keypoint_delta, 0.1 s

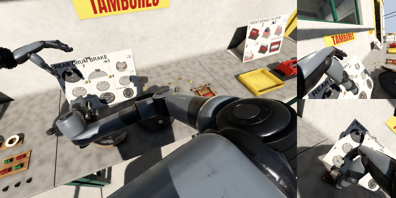R -341 559 333, -11 95 28, -32 -30 90, 87, tips 17 -5 124, 28 97 125, 6 99 125, -13 40 67. L -338 313 411, 59 78 22, -26 44 -86, 96, tips 17 13 122, 29 -106 123, 6 -107 125, -18 -107 121. Camera 672, 0 81 59, 100 0 0

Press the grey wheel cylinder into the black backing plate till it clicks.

R500513496495494515506507482t500510500i499488500m500488500r500500500 L500500500t500500500i500500500
